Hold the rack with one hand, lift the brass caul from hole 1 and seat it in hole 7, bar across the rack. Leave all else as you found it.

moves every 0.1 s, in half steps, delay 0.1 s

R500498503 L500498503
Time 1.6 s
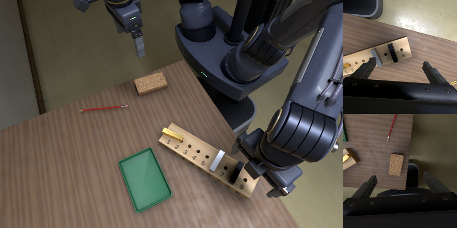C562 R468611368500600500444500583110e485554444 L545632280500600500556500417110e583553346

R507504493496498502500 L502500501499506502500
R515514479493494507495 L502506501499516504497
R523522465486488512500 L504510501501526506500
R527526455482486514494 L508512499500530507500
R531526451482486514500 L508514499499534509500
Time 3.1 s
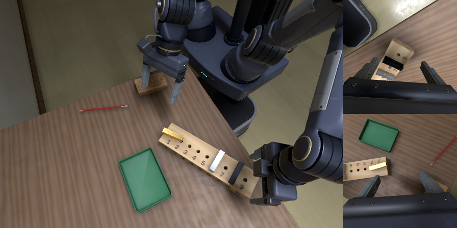C562 R488630334474587458419505559090e495554434 L549642278483598507482504402100e585555342

R533524450481484516500 L507512500500534507497
R535526449481486516500 L507514500499534509500
R535526451479486515500 L507512500499534509500
R530520458483486513500 L507510500500530507500
R521514471489490509500 L506508502501522506500
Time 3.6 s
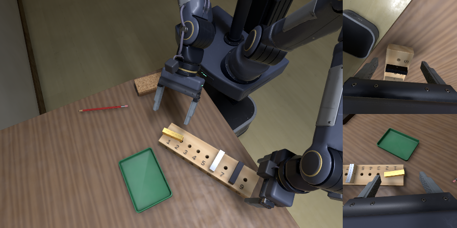C562 R496637320470575441412501547090e504556424 L550646277479597512452501412097e585557339

R512508484493494507500 L503504502500514503500
hold
R500498500
hold
hold
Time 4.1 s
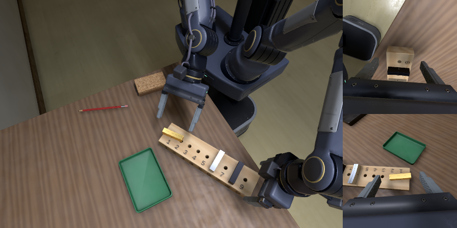C562 R498639316469571436410500543090e509557421 L551647277479597515444500417097e585558337

L500498503
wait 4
R501496506
L501496506
hold
hold
hold
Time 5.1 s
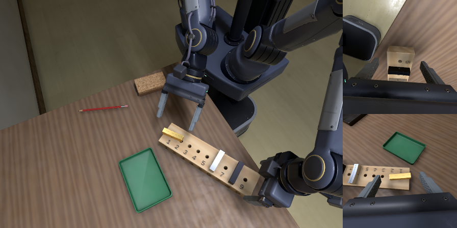C562 R499638317469571436410500543090e509557421 L551646277479597514444500417097e585558337

R496520492 L495522504
R491542481 L491546506500500500494
R489548477 L490552507
R492538484e501522468 L493540507500500500488
R494526491e499516477 L495526506
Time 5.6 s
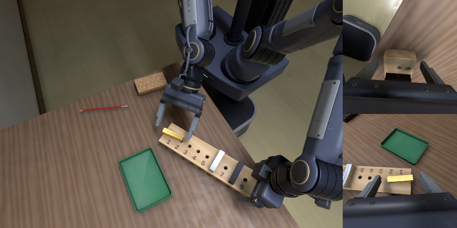C562 R497646313469571437410499543090e510561416 L549655278479597515444501417097e584560334

R496518495498500499500e501512486 L496516505
L499508504
hold
hold
R500498503500500500460 L500496503499500502460
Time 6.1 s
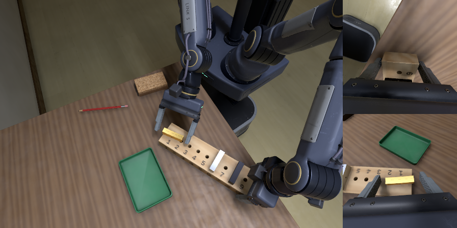C562 R496650311470571436410500543090e510563413 L549659278479597515444500417085e584561333

R500498503500500500460 L499498502500500500460
R500498503500500500460 L500498503500500500460
hold
R500498503500500500460 L500496503500500500460
R500498503500500500460 L500498503500500500490
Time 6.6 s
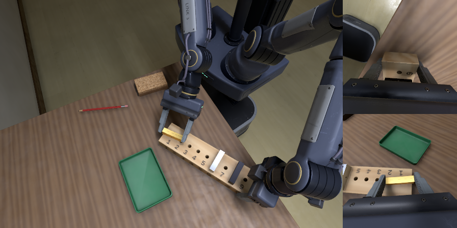C562 R496650311470571436410500543065e510563413 L549659278478597515444500417075e584561333

R500500503500502500490 L500498503500500500490
R500500503500502500490 L500498503500500500490
R500498503500500500490
hold
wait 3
R500476503500488500500
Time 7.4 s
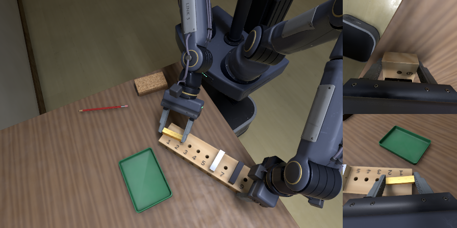C562 R496650311469571437410500544065e510563413 L549659279478597515444500417075e584561333

R502452501500476500500
R502438501498470499500
R504440501500470500500
R512448497500468500500
R519460491498468499500
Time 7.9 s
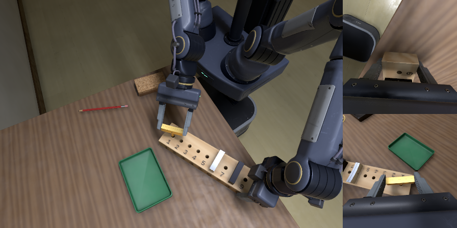C562 R497639311482571432403500525065e497561420 L549659279478596515444500417075e584561333

R528476485497466500500
R537486480499464502500
R542494476500464500500
R545496476500462500500
R545498476498462499500
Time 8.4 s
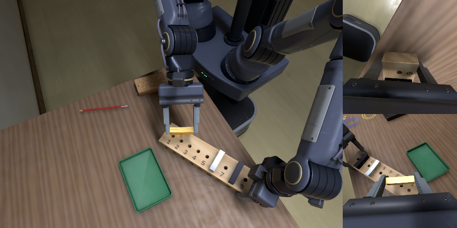C562 R503633307502571430400500497065e483567419 L549659279478596515444500417075e584561333

R546496474498462499500
R545496476500464500500
R545496476500464500500
R545498476497462500500
R545498476497462500500
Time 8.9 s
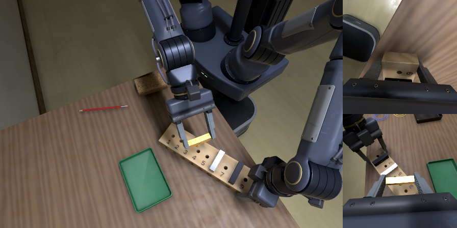C562 R516633299528572436408500461065e475581410 L549659279478596515444500417075e584561333

R545498478500464500500
R546496477500464500500
R545496476498464499500
R545498476498462499500
R541502478500464500500
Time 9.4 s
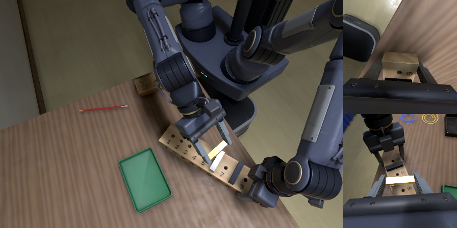C562 R528633292548571448426500432065e479596398 L549659279478597515444500417075e584561333

R538506481499468502500
R525522489497480500500
R512536497498490499500
R500530500 L499496502
R500514503
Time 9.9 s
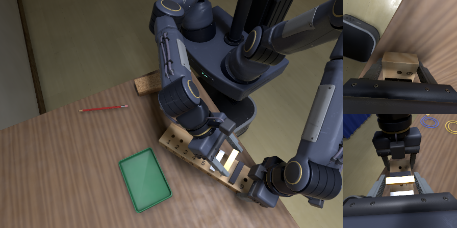C562 R536638287559571461445500417065e493607388 L549659279478597515444500417075e584561333

hold
hold
hold
hold
R500502503
R499506502
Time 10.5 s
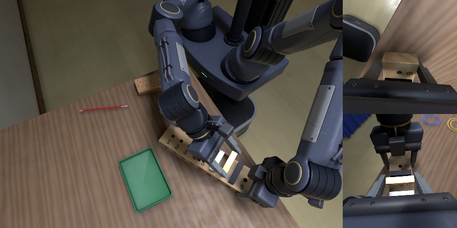C562 R536640287559571461445500417065e493608388 L549659278478597515444500417075e584561333

R500512503
R500514503
R500518503
R500522503
R499524504
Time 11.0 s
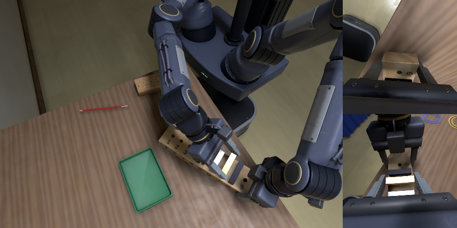C562 R536644287559571461445500417065e492609387 L549659278478596515444500417075e584561333

R499520504
R500516503
R500512503
R500506503
hold
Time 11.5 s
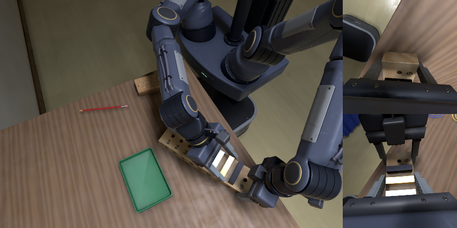C562 R536649287559571461445500417065e491612388 L548659278478596515444500417075e584561333

hold
R500502503502500501515
hold
hold
hold
hold
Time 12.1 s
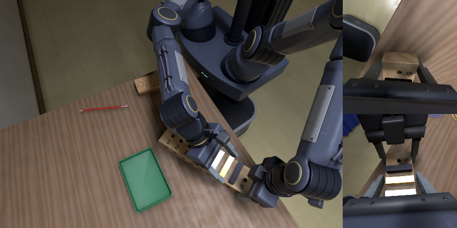C562 R536650287559571461445500417080e491612387 L549659278478596515444500417075e584561333

hold
R501488506 L500496503500498500512
R499468504
R496450505
R490440510 L502498501
R481436516 L504486501500500500503
